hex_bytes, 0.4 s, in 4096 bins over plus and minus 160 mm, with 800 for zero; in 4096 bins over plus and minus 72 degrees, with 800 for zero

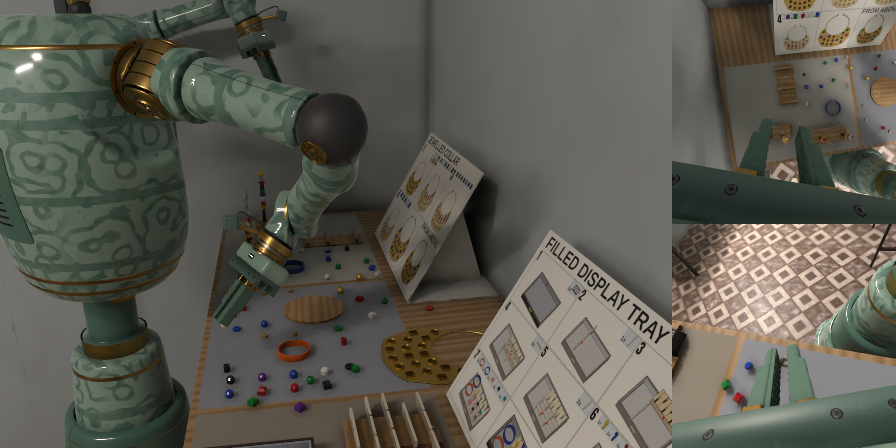R -204 487 978, -61 71 -35, -49 1 87, 10. L -160 183 1643, 37 92 -10, -24 0 -97, 26. Base. Camera 591, -1 32 95, 100 4 0

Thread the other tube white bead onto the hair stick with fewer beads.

76EBF757677180B888ED0800800800800800800C28800800800
